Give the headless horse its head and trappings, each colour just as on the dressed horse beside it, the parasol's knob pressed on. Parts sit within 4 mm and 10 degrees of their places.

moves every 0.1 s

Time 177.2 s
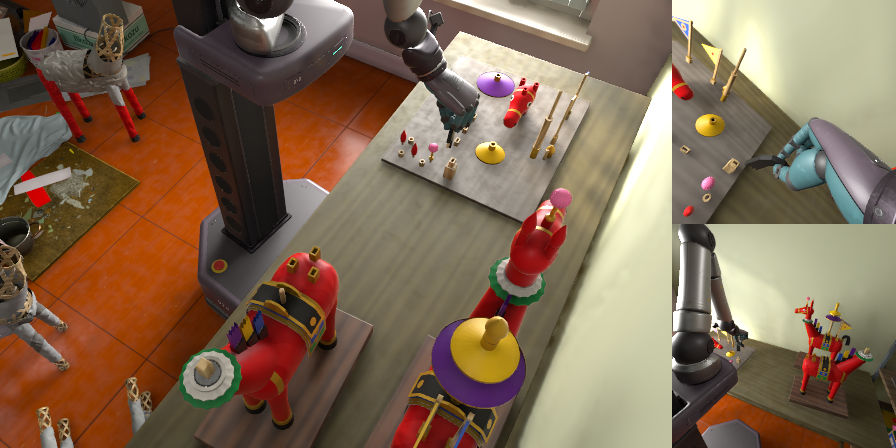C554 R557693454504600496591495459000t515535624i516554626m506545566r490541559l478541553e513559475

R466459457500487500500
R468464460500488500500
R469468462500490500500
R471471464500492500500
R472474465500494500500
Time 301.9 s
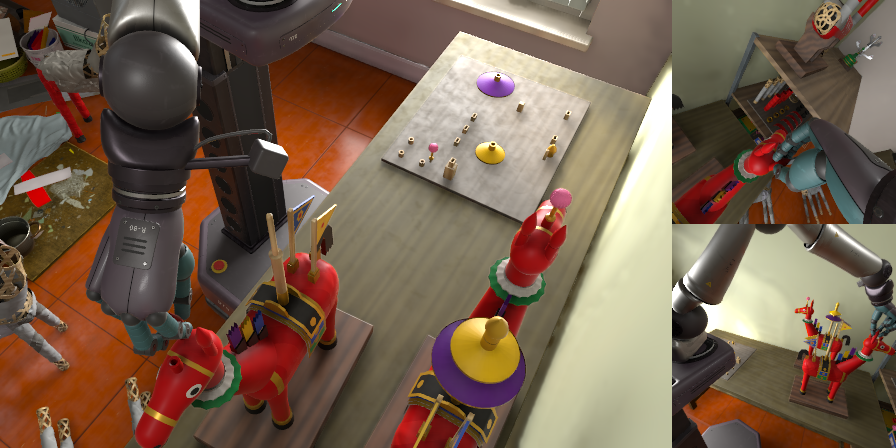C554 R459622314499600502479502402005t515535624i524551625m506558624r490543556l478542551e458543424

hold
hold
R500500501
hold
hold
hold
R500499501
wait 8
Rt500506498m500496498
Rt500501500i500499500m500499500
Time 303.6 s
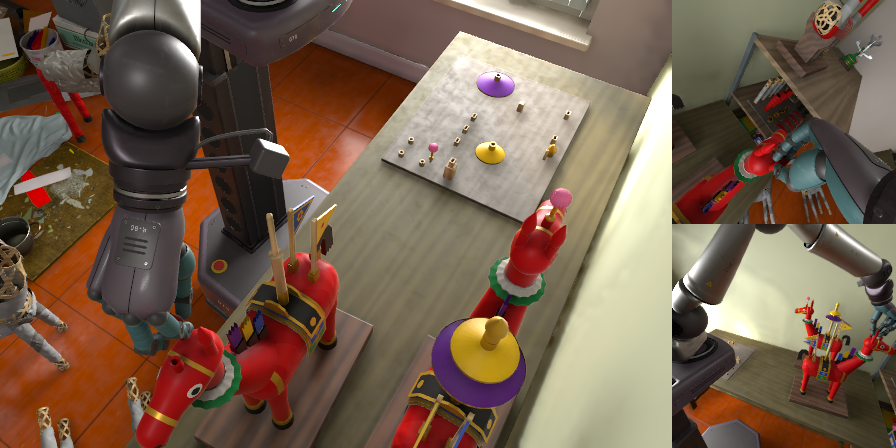C554 R459622314499600502479502402005t515535624i524551625m506558625r490543556l478542551e458543424

Rt500498500i500502500m500502500
Rt500496500i500504500m500504500
Rt500491500i500514500m500509500r500499502l500499501
Rt500491500i500516500m500509500r500499504l501498503
Rt500496500i500511500m500504500l501497504
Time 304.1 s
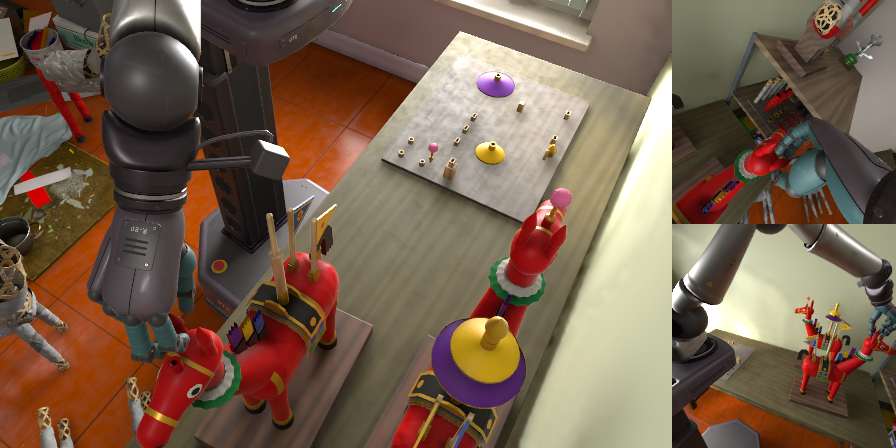C554 R459622313499600502479502402026t515526624i524565625m506568625r490541559l478540553e458543424

Rr500499506l501499505
R499494502
R499484501r500500503l500500502
R500472502500500500500r500500502l500500502
R503461505r500500502
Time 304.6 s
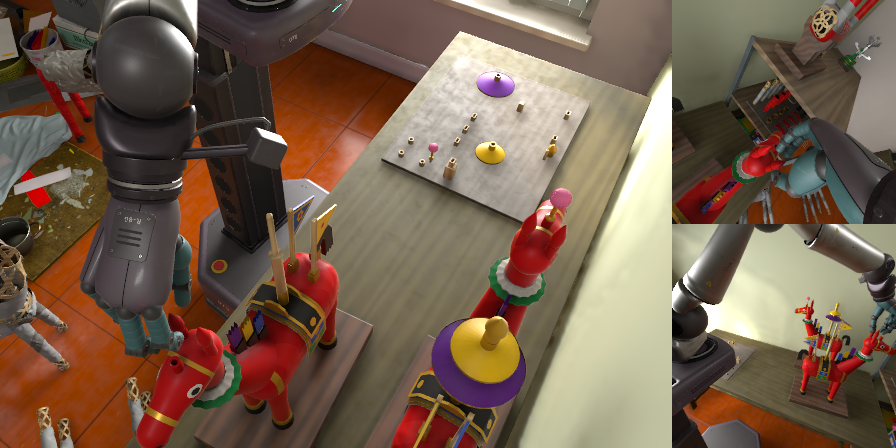C554 R459617313499600502479502402026t515527624i524567625m506567625r490541564l478539558e458543425

R513459513500497500500l500500502
R529465526500494500500r500500502
R543478538500489500500l501500501
R551492547500486500500
R553503552500483500500
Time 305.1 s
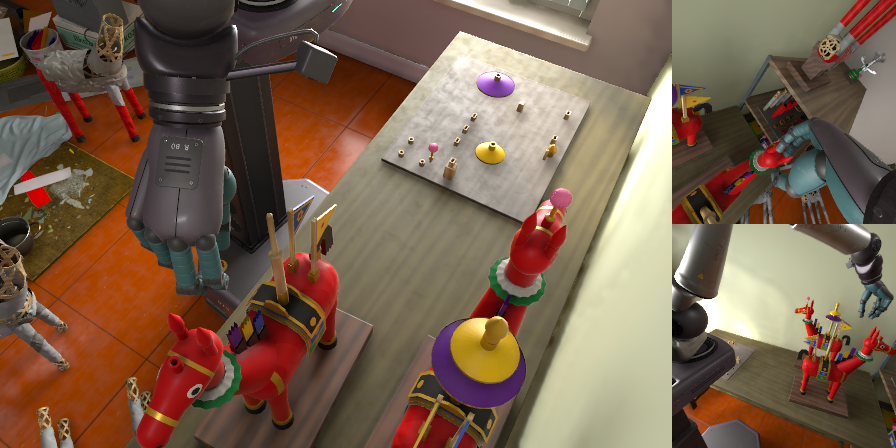C554 R470607323499600502489502401026t515527624i524567625m506567625r490541566l479539560e461535435

R552511554500482500500
R550516555500482499500
R549519555500482499500e500486531
R547522556500482499500
R545523556500481500500
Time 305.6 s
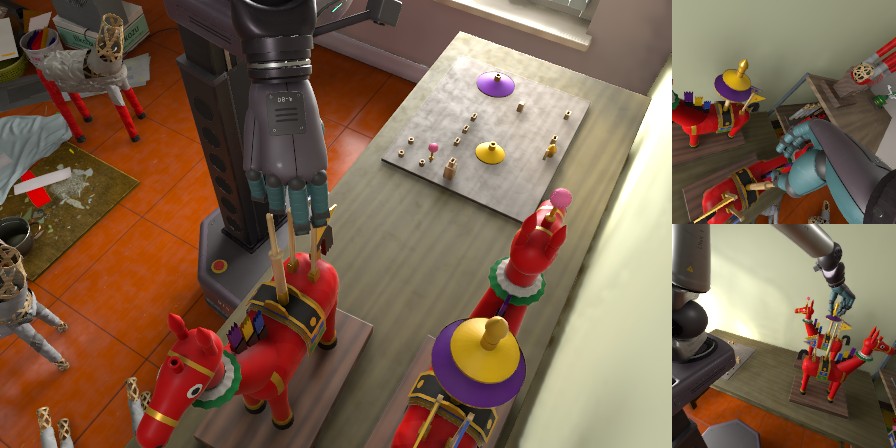C554 R492615346499600501516501401026t515527624i524567625m506567625r490541566l479539560e462528449

R544525557500481500500
R543526557500481500500
R542528558501482499500
R540529558501482499500
R539530558501482499500
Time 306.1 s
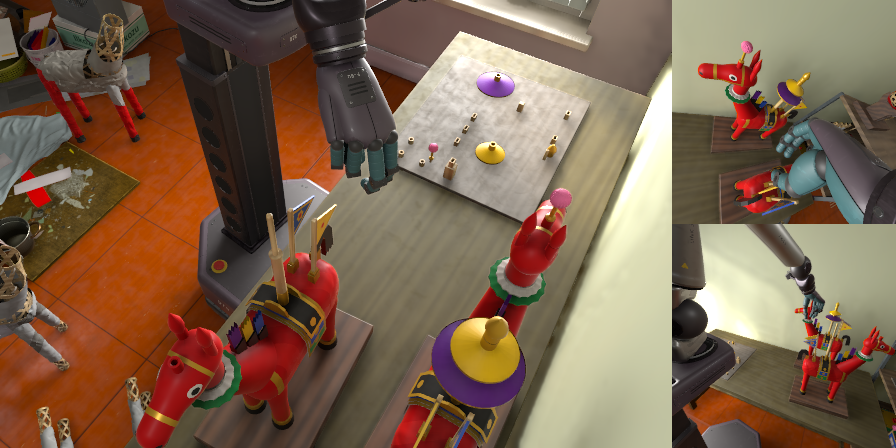C554 R509625368498600501540502408026t515527624i524567625m506567625r490541566l479539560e463525458

R537530558500481499500
R536531559500481499500
R535532559500481500500
R534533559500482500500
R533534560500482500500
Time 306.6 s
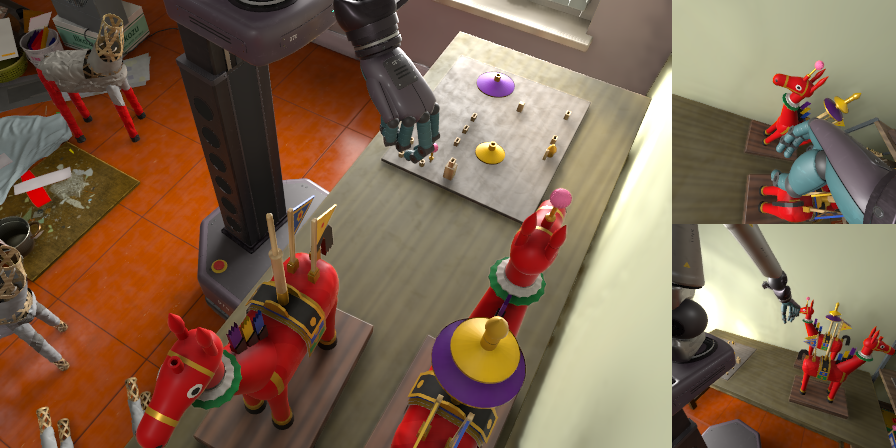C554 R523637389498600500560501420026t515527624i524567625m506567625r490541566l479539560e465524460

R531535560500482499500
R530536560500481499500
R529537560501481499500
R528538560501482499500
R526539560501482500500
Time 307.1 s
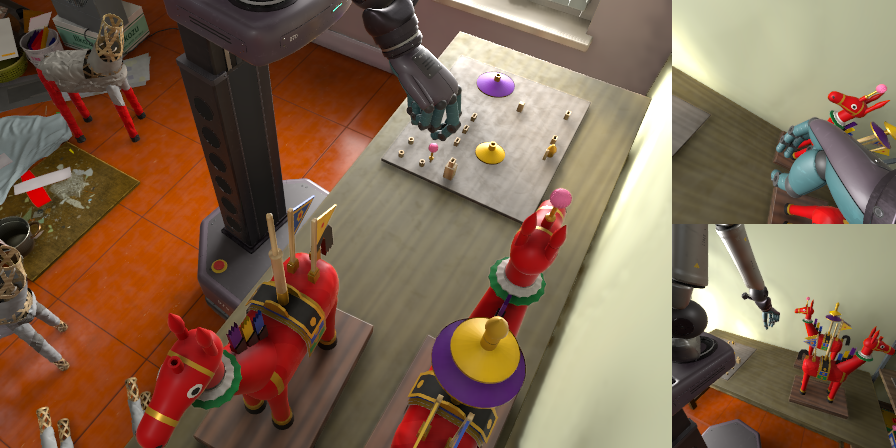C554 R535651412499600500578501438026t515527624i524567625m506567625r490541566l479539560e474526457

R524540560500482500500
R523541559500482500500
R522542558500481499500
R520544558500481499500e558525484
R519545557500482499500e562531485
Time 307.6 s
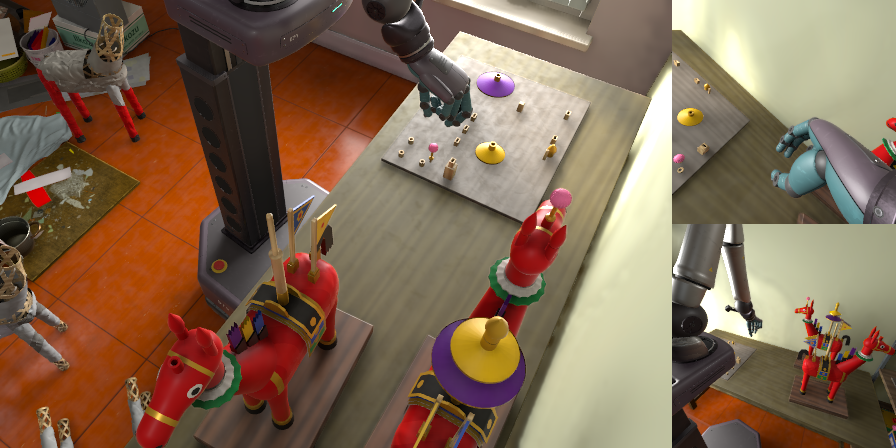C554 R546669438499600500592501462026t515527624i524567625m506567625r490541566l479539560e493532451

R517547557500482500500e565536488
R516548555500482500500e565543489
R514550554500481499500e565549491
R512553552501481499500
R510556549501482499500
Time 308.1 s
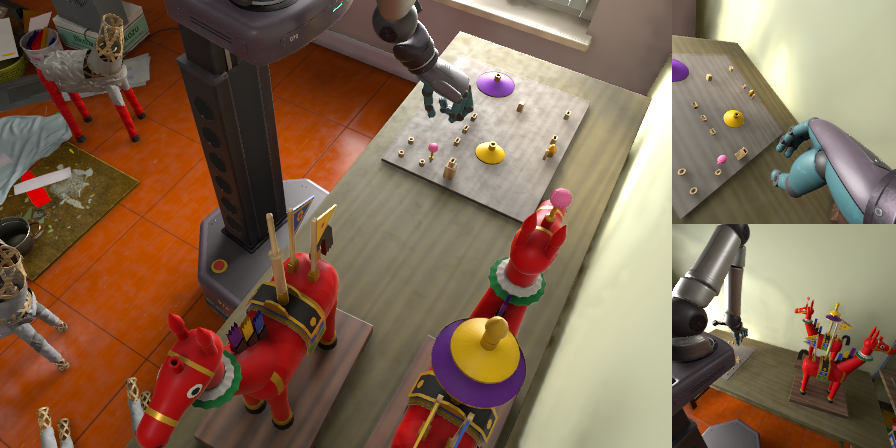C554 R552687457499600500599501484026t515527624i524567625m506567625r490541566l479539560e519549447

R509559546501482499500
R507562540500483499500
R505564534500484499500
R503562525500487500500
R501555517500490500500
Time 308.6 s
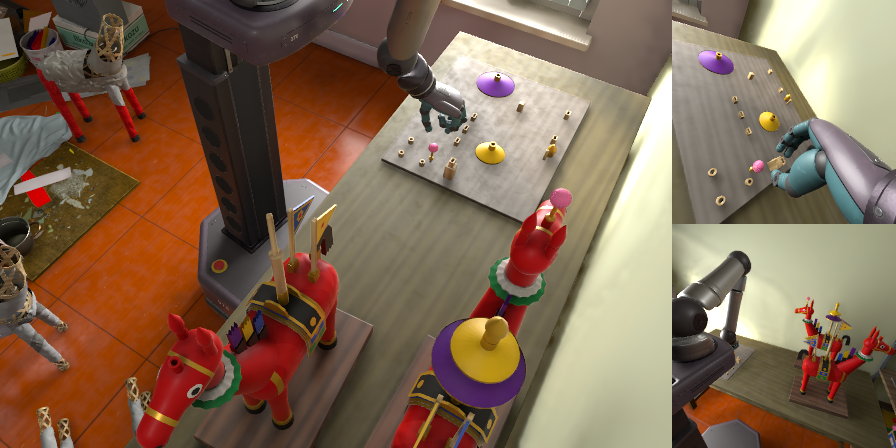C554 R555714473499600500600501508026t515527624i524567625m506567625r490541566l479539560e539576446

R499542509
R498525504
hold
hold
hold
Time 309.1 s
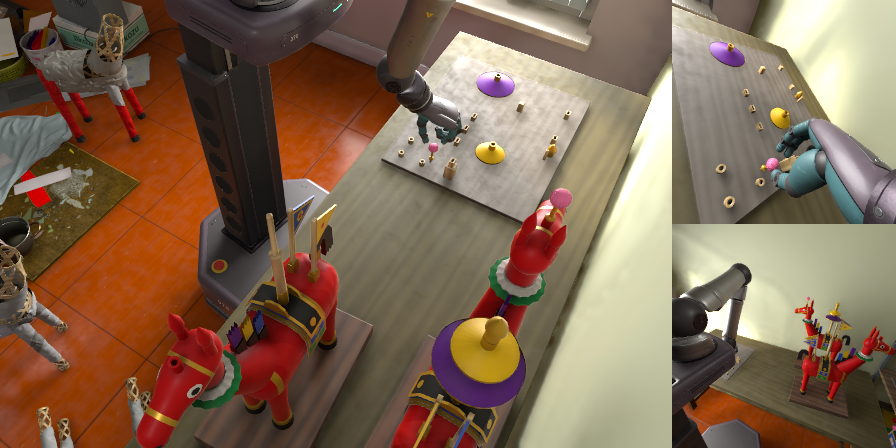C554 R555723475499600500599501512026t515527624i524567625m506567625r490541566l479539560e544588446

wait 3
R499499499
hold
hold
R499508499t500494500i500506500m500506500
R498515499500500499500
R498519499
R498518499
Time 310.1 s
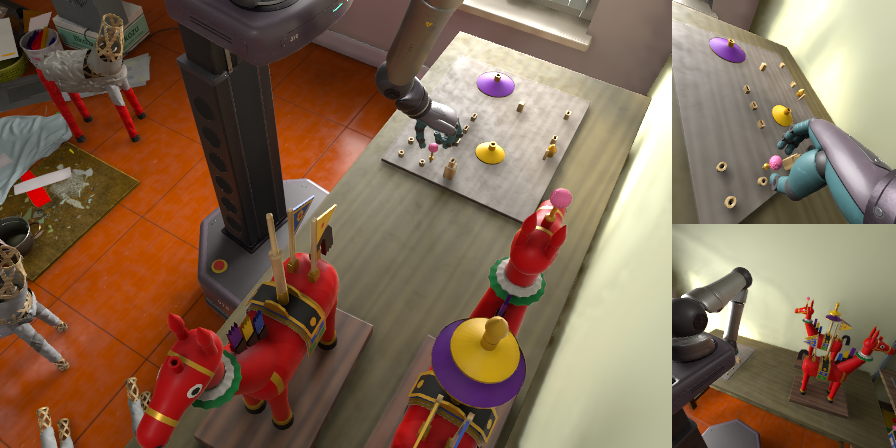C554 R555727475500600500599500512037t515521624i524573625m506573625r490541566l479539560e544592446

R499512499
hold
hold
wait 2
Rt500505500i500496500m500496500
hold
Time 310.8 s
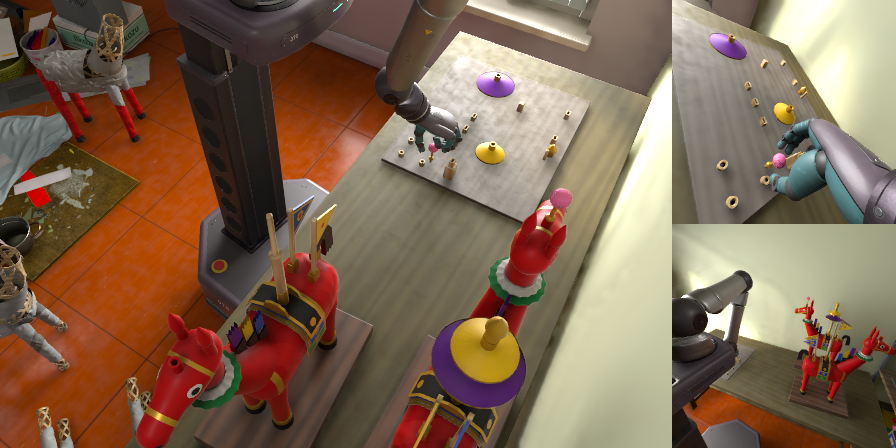C554 R555729474500600500599500512036t515522624i524572625m506572625r490541566l479539560e545595445

Rt500505500
Rt500504500i500497500m500496500
Rt500504500i500497500
Rt500504500i500497500m500496500
Rt500504500i500497500m500496500
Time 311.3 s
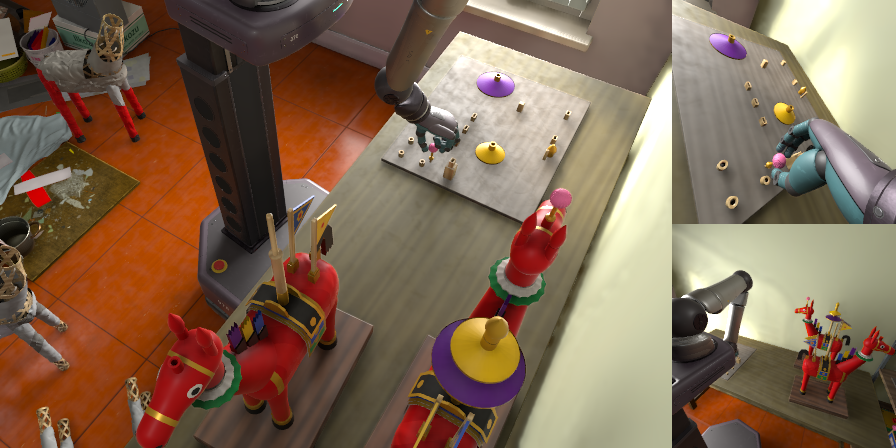C554 R555729474500600500599500512023t515529624i524567625m506566625r490541566l479539560e545595445

Rt500504500i500497500
Ri500497500m500496500
Ri500496500m500496500
Rt500499500i500501500m500499500
Rt501505499i499500500r500500499l500500499
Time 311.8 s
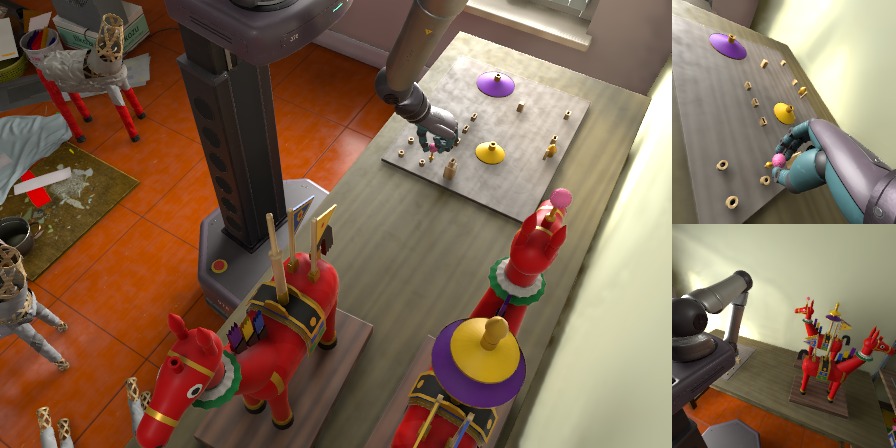C554 R555729474500600500599500512017t515531625i524563625m506562625r490541566l479539560e545595445

Rt501507498r500500497l500500497
Ri500498500m500499500
Rt500504499m500498499r500500497
Ri500496499m500497499r500500497l500501498
hold
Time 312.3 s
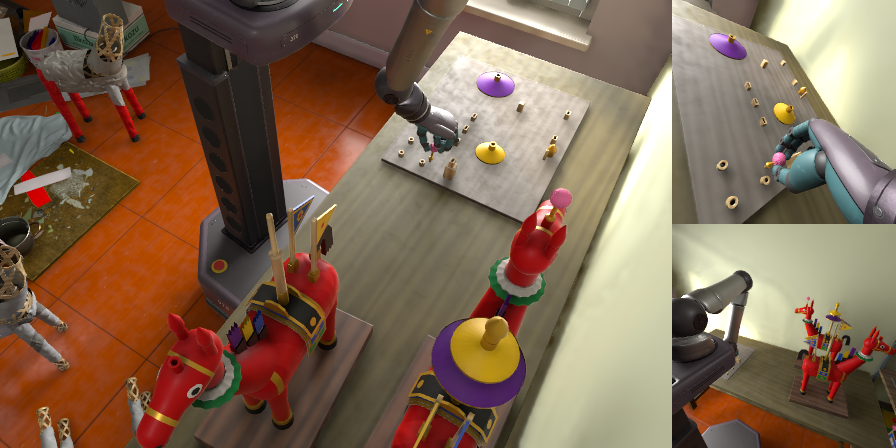C554 R555729474500600500599500512016t515533624i524565626m506563625r490541562l479540556e545595445

Rr500501498l500501498
Rt500504499r500501498
hold
R499498500t500505499l501500499
R499489500
R498478498
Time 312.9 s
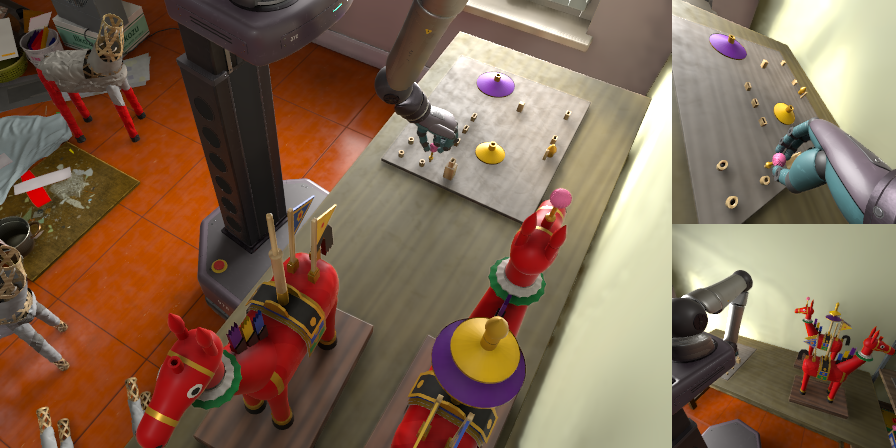C554 R555729474500600500599500512016t515533624i524564625m506562625r490541560l479541554e545594445

R498464492501501500500
R496453483501502500500
R494446472501505500500
R491443463500507500500
R489443455500509500500
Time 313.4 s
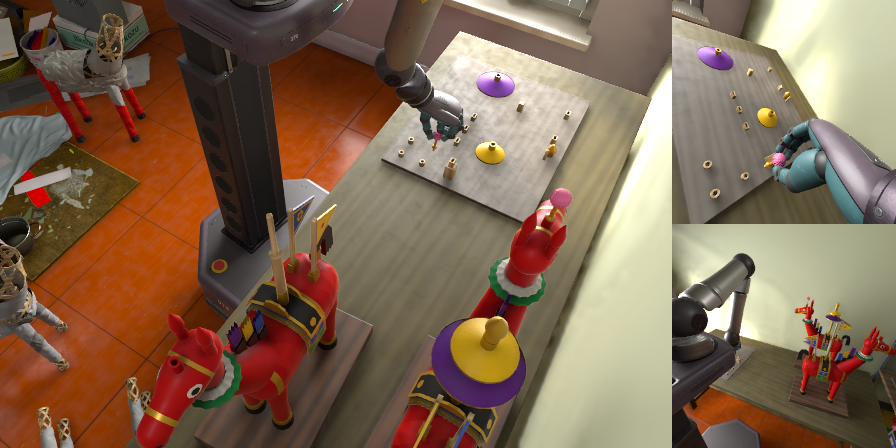C554 R554714469500600501600500508016t515533624i524564625m506562625r490541560l479541554e537575441

R487444451500509500500
R485446448500510500500
R484448447500510500500
R483449447500510500500
R482450446500510500500
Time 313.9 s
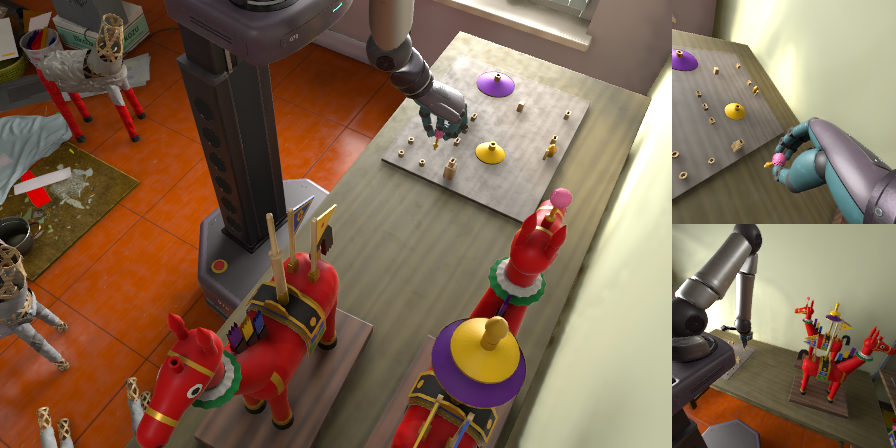C554 R549690447501600501600499494016t515533624i524564625m506562625r490541560l479541554e514552435

R481450446500510500500
R480451445501510500500
R479452445501510501500
R478453446500510501500
R479459451500509501500e429484502
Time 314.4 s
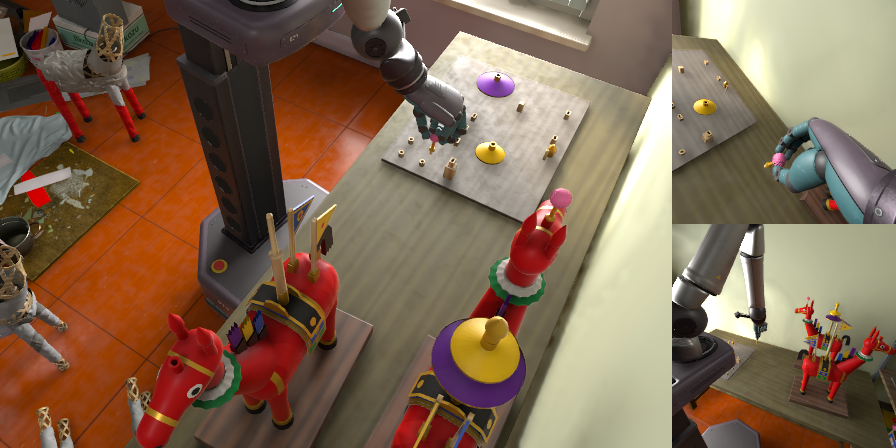C554 R542671426501600502598500480016t515533624i524564625m506562625r490541560l479541554e484537435

R481466459500507500500e440490502
R484471464500506500500e455493505
R483471463499507500500e478488520
R480466458499508500500
R476461453500509501500
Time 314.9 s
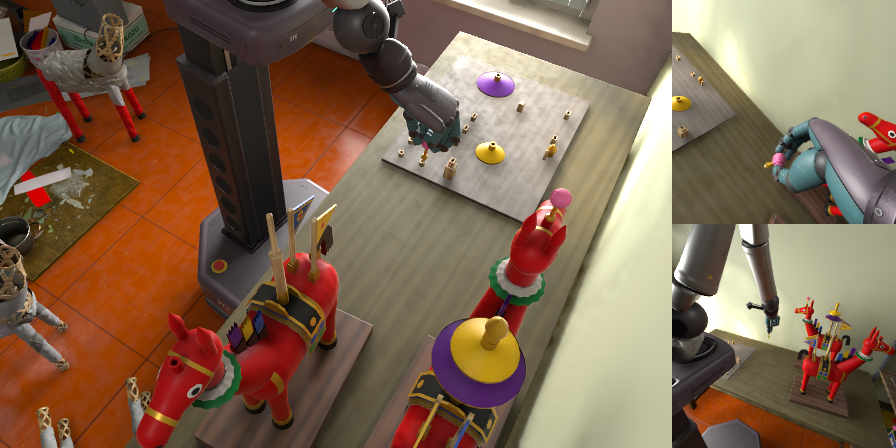C554 R535658410501600501596499471016t515533624i524564625m506562625r490541560l479541554e468532440

R473457450501509501500
R471456448501510501500
R470456447501510501500
R469456446501510500500
R468457446501510500500e498497507
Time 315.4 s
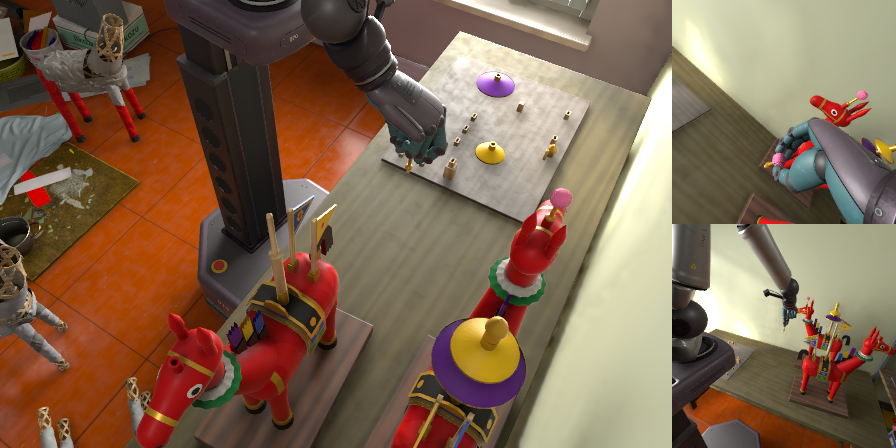C554 R525641389501600502591500459016t515533624i524564625m506562625r490541560l479541554e471527452

R467457446500510500500e496499502
R466458446500511501500e496500498
R465459446500511501500
R465460447500510500500
R464460447500510500500
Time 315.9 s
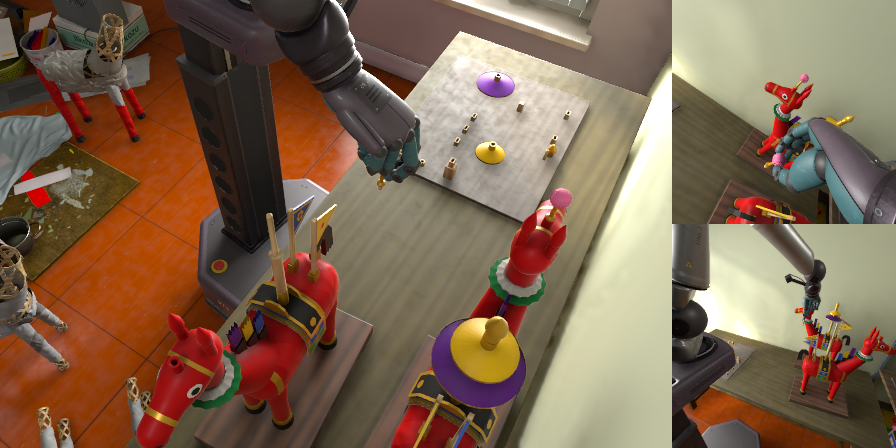C554 R512624367501600502584501446016t515533624i524564625m506562625r490541560l479541554e470527451

R463461447500510500500
R461462447500510500500
R460463447500510500500
R459464448500510500500e494513473
R458466448500510500500e493515470
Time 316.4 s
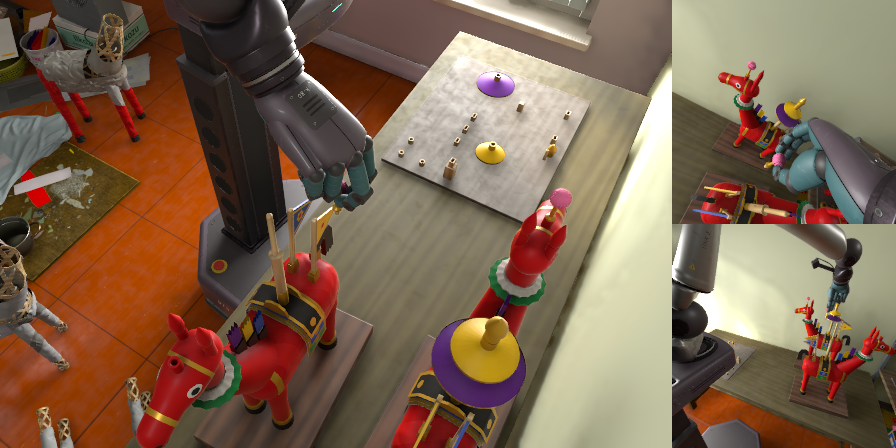C554 R497610346501600503576501435016t515533624i524564625m506562625r490541560l479541554e470531443

R457467448500510500500e491518467
R455469448500511500500e491521464
R453472448500511500500e489526461
R451477449500510500500e490531457
R449483449500510500500e490538453
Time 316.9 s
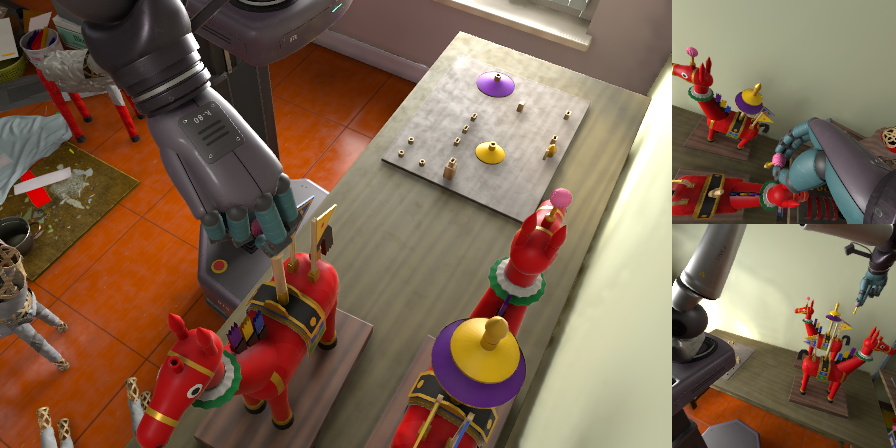C554 R479598324502600503566501425016t515533624i524564625m506562625r490541560l479541554e466540429

R448491449500510500500e485546451
R450504453500510500500e480550453
R455521460500509500500e478549460
R464534470499507500500
R476540482499505500500
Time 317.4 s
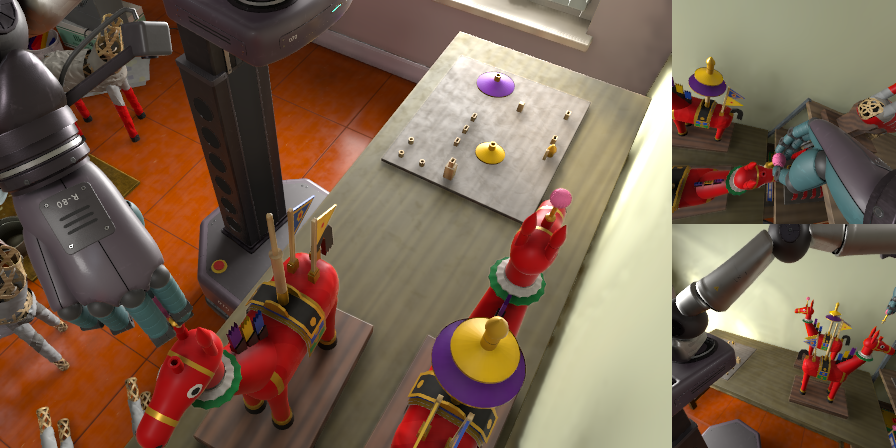C554 R462599307502600504557502418016t515533624i524564625m506562625r490541560l479541554e459558411

R488535491
R495523498
R498510500
hold
hold
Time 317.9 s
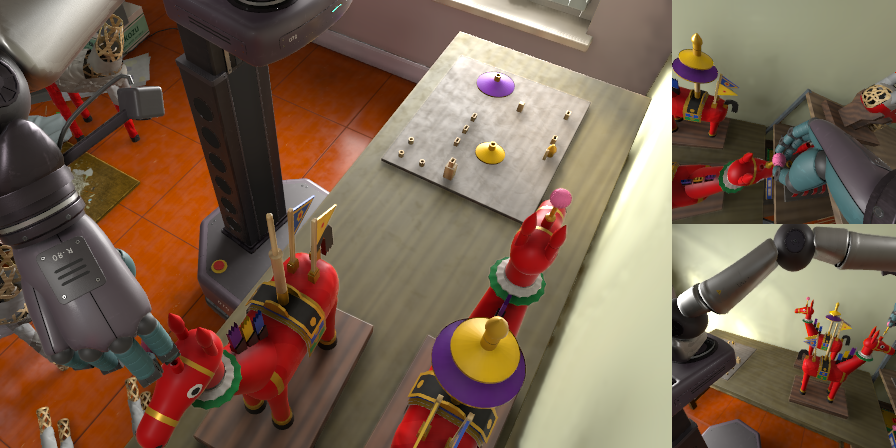C554 R457610303502600503554501416016t515533624i524564625m506562625r490541560l479541554e458561409

hold
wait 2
R500499503
R501499504
hold
hold
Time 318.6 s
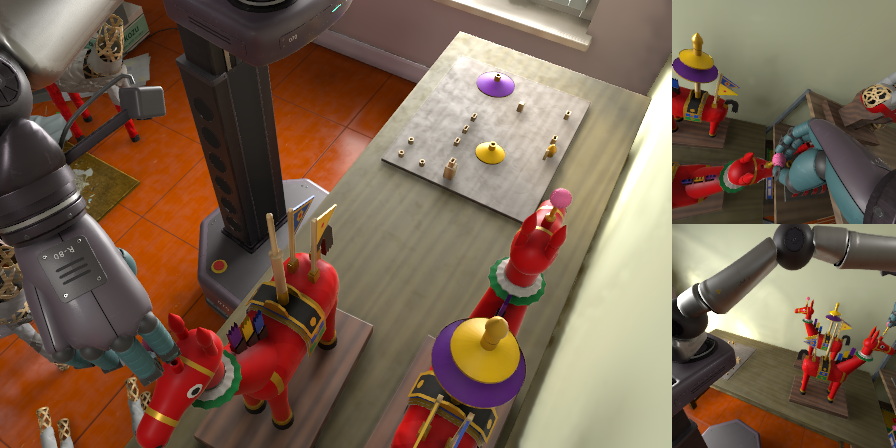C554 R457610304502600503554501416016t515533624i524564625m506562625r490541560l479541554e458560410

R500498502
Rt501504499m500497499r500500499
hold
hold
R500500503498500500500
R501502505495501500500
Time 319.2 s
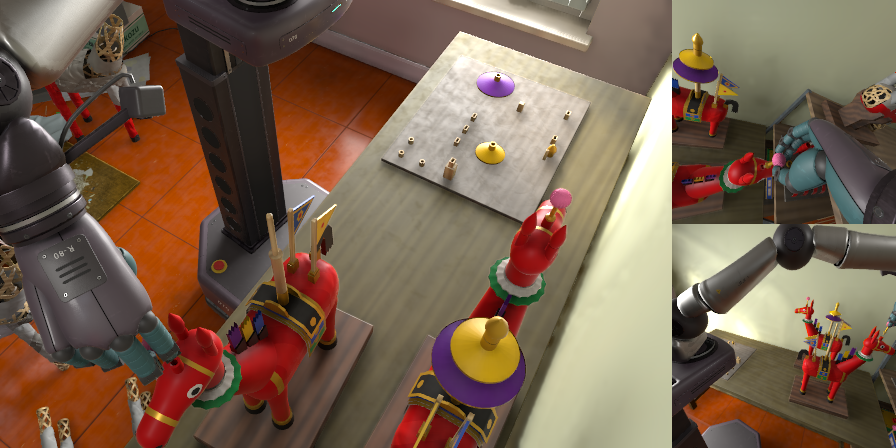C554 R457610304502600503554501416016t515533624i524564625m506562625r490541559l479541554e458560410

R502504506495501500500
R501506506
R500507504498500500500
R500507502
R500507502
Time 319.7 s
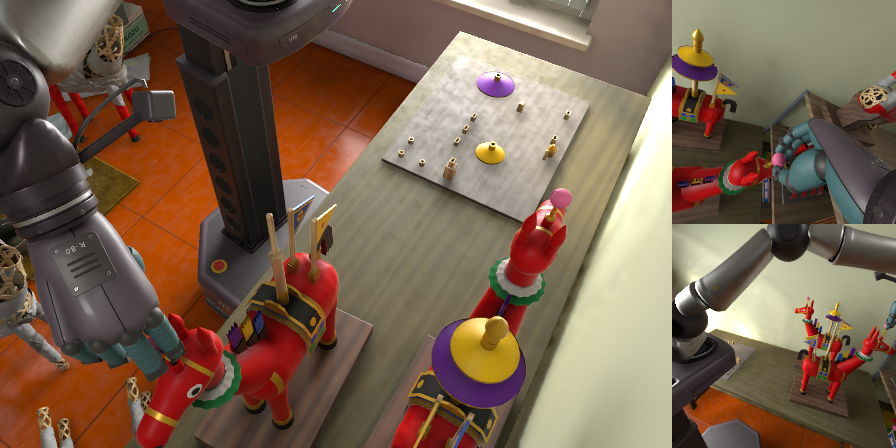C554 R458613305502600498553497415016t515533624i524564625m506562625r490541559l479541554e459556413

R500506502
R500506502
R500504502
R500503502
hold
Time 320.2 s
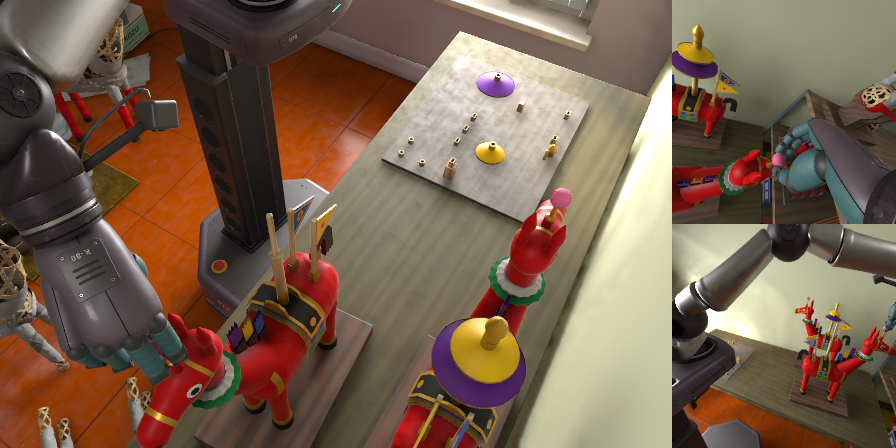C554 R458615305503600498553497415016t515533624i524564625m506561625r490541559l479541554e460556413

hold
hold
Ri499497499m500498499
Rt500502500i500498500m500499500
Rt500499500i500501500m500501500
Rt500498500i500503500m500503500
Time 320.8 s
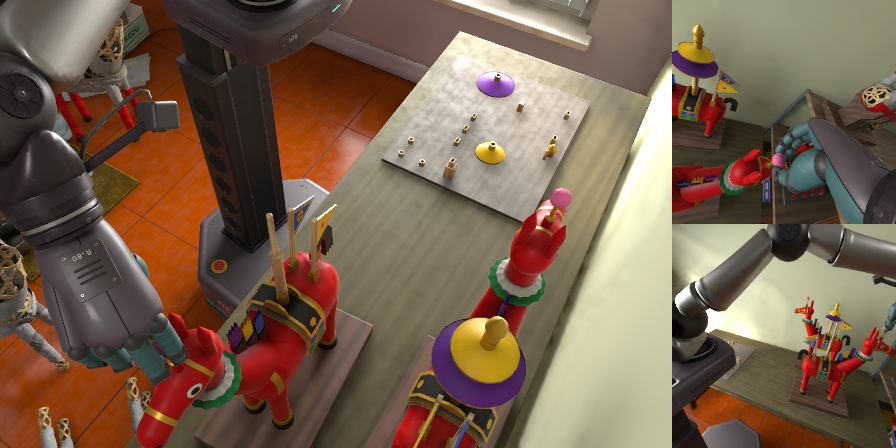C554 R458615305503600498553497415017t515532625i524564625m506562625r490541559l479541554e460556413

Rt500496500i500505500m500505500
Rt500496500
Rt500496500i500501500m500503500r500500502l500500502
Rr500499504
Rt500498500r500499504
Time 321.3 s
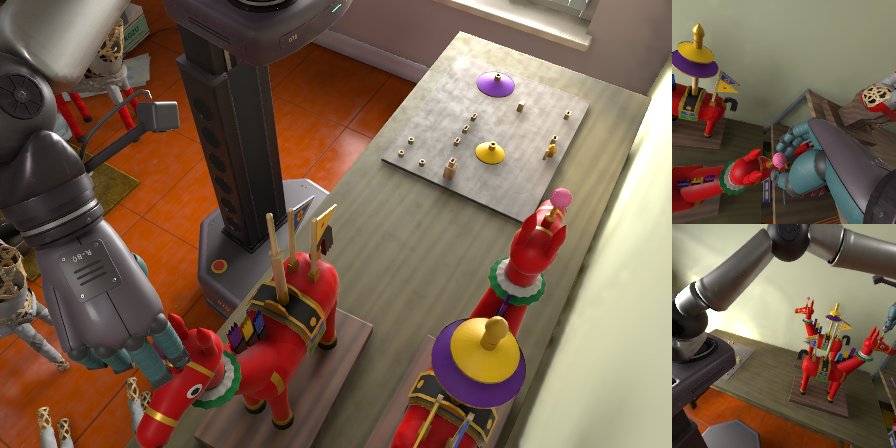C554 R458616305503600498553497415026t515527625i524569625m506567625r490541560l479541555e460556413

Rr500499504l500500502
Rr500500502
R501496501500500501500m500501501r500500502l500500502
R502492501501500502500r500500502
R502488500502500503500
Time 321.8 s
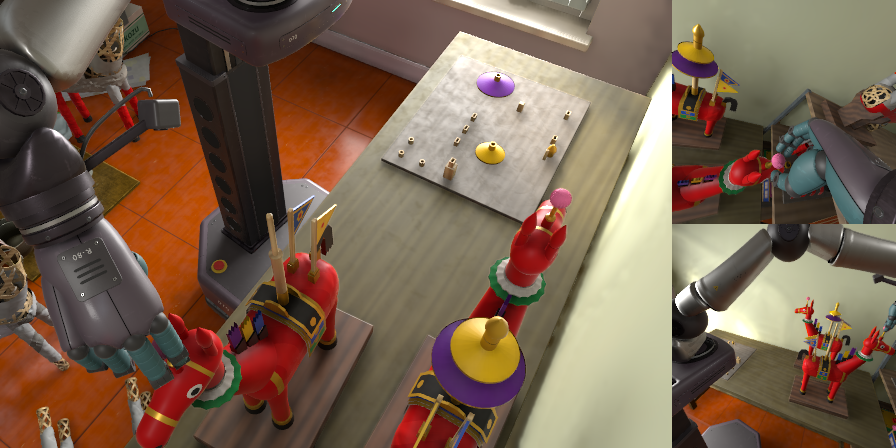C554 R458614305501600499553498415028t515526625i524568625m506568626r490540566l478540558e460556413

R502486501l500499501
R500488501
R500492502
Rl501500501
hold
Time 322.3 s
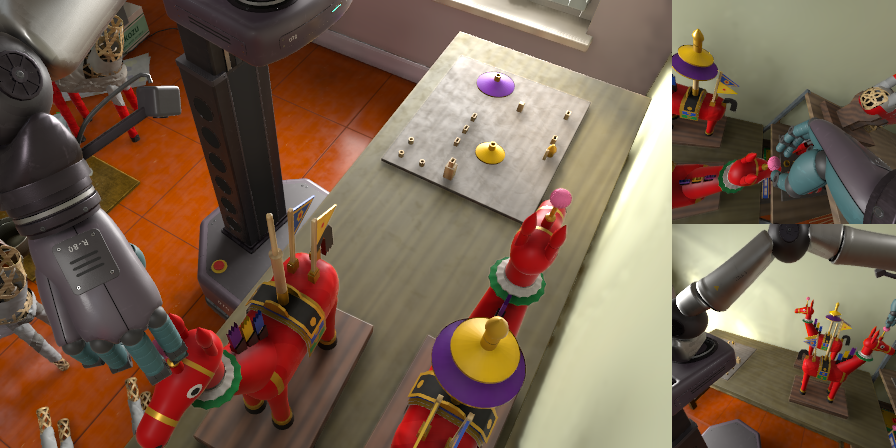C554 R458611305500600500553500415028t515526625i524568625m506568626r490540566l478540559e461556412

Rl501500501
hold
Rt500506500i500493500m500494500
Ri500490500
Ri500495500m500494500
Rt500505500i500496500m500495500
Rt500503499i499498499m500497499
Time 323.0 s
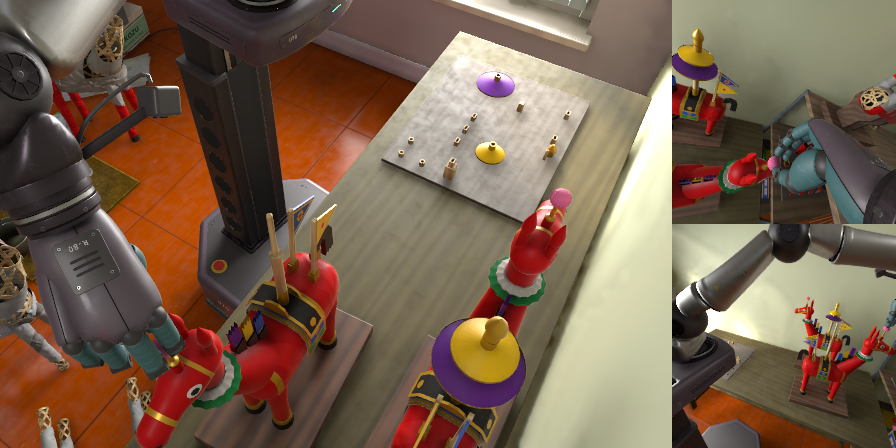C554 R458611305500600500553500415015t515532625i524560625m506562626r490540566l479540560e461556412

Rt501512496i499493498m500494497r500500498l500500498
Rt500504499i499498500m500497499r500500499l500499500
Rt501509497i499496499m500495498r500500498l500500498
Rt501511496i499495498m499494498r500500497l500500497
Rt500497501i501501500m500501501r500500501l500500501
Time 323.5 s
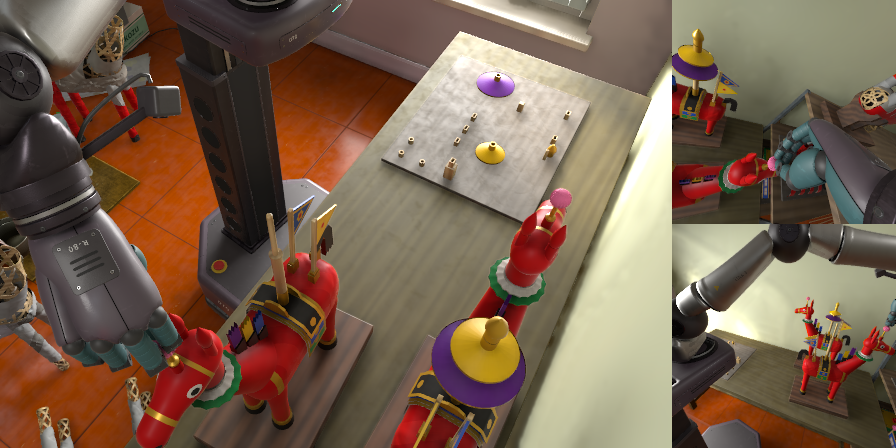C554 R458611305500600500553500415000t516544621i523554624m506554623r490540564l479539557e461556412

R500501501t500499501i501500500m500501501r500501500l500500501
R500503501t499491503i501504501m501505502r500500502l500500502
R500504501t499494502i500503501m500503501l500500501
R500505502
R500505502
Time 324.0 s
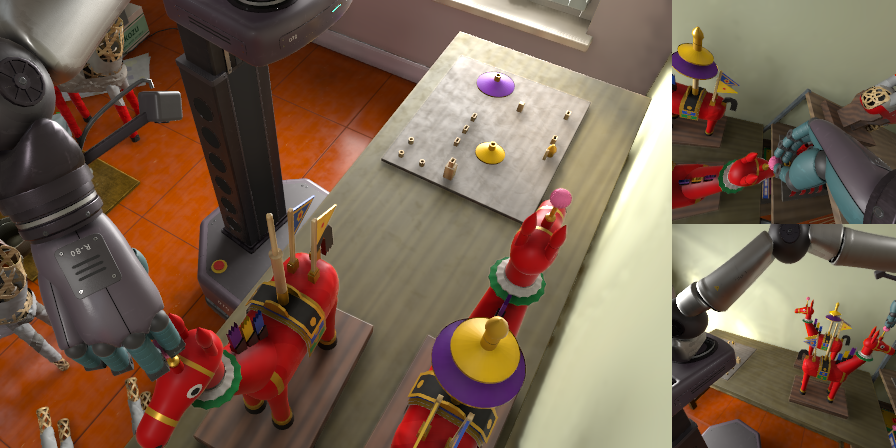C554 R458612304500600500553500415008t515536624i523558625m506558625r490540565l479539559e461557412

R500505502
R500504502
R500504502
hold
Rt501501500
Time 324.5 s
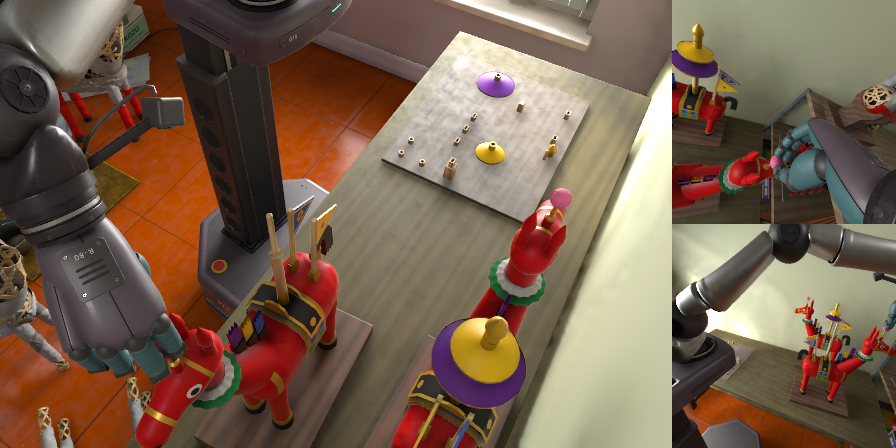C554 R458614304500600500553500415010t514534624i524559625m506559625r490540566l479539559e461557412

hold
Rt501502500
hold
Rt501503500
hold
R500502502i501499501e496500500
R500504502t501503499m501498500
R499505502i500498500
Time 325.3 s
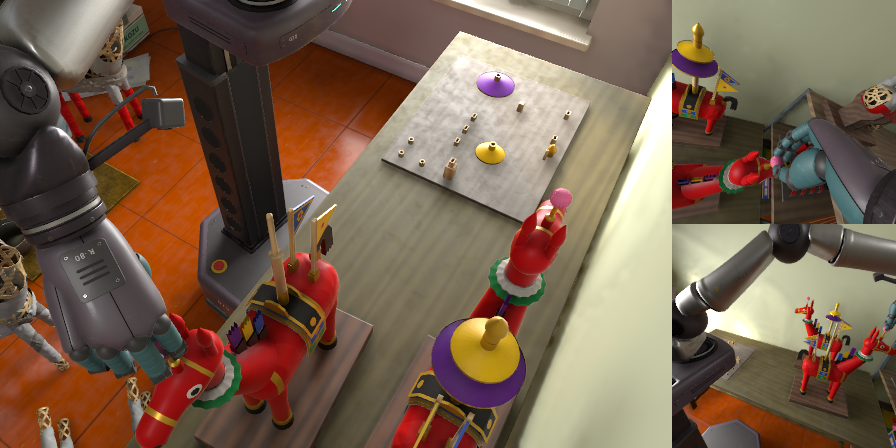C554 R458614304500600500553500415011t515534625i525559626m507560626r490540566l479539559e460557412

Rt501503499
R500504502m500497499
Rt501504499i499498499
Rt501505499m499496498
Ri499497499
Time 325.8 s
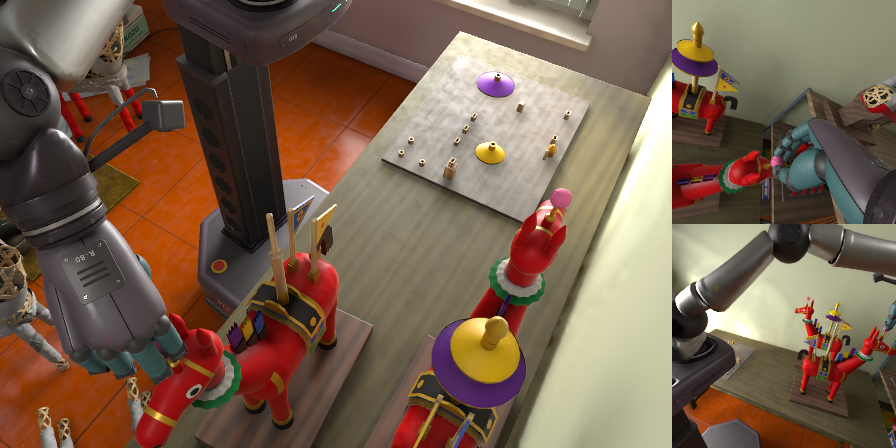C554 R458614304500600500553500415011t515534625i524559626m507559626r490540566l479539559e460557412

Ri499497499
Rt502506498
Rm500496498
Rt502507498
Rt501507498
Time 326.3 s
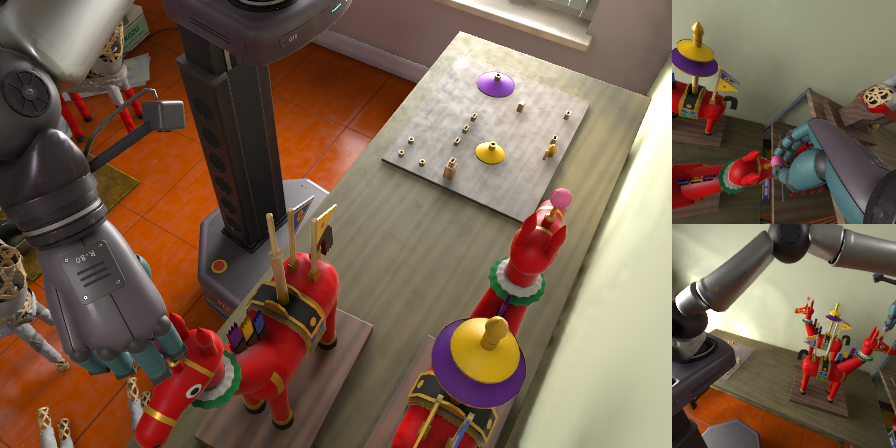C554 R458615304500600500553500415011t516534625i524559626m506559625r490540566l479539559e460557412

Ri499496498
hold
Rt500508498m500496498
Rt500506498i500498499
hold
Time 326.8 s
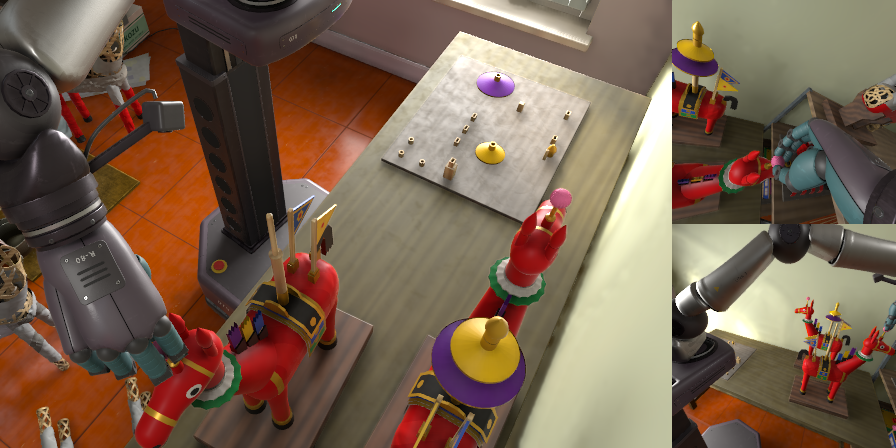C554 R458615304500600500553500415011t515534624i524560625m507559625r490540566l479539559e460557412

R500499502t501509497i499496499m499495498r500501498l500500498
Rt501510497i499495499r500500497l501500497
hold
Rm500494498r500500497l501501497
Rr500500497
R500499502
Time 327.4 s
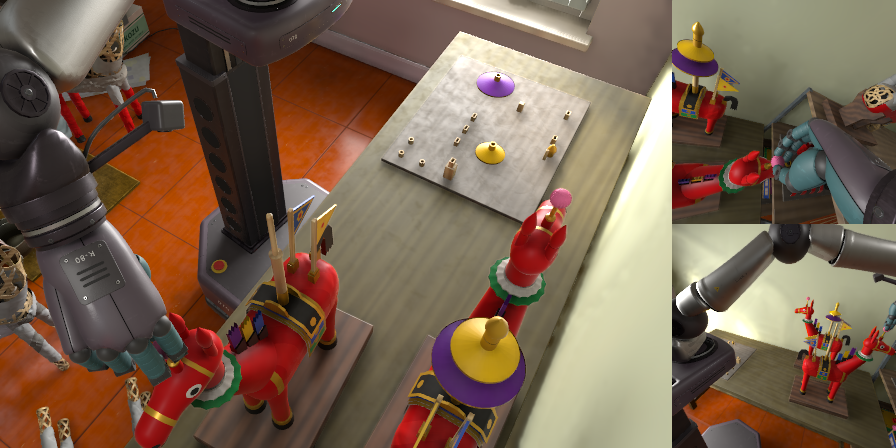C554 R458614304500600500553500415010t515534624i524559625m506559626r491540561l479540555e460557412

Rr499500497l500500498
hold
hold
Rt501506498i499497499m500497498l500500499
Rt500501500i500499500m500499500r500500501l500500501
Rt500498500i500502500m500502500
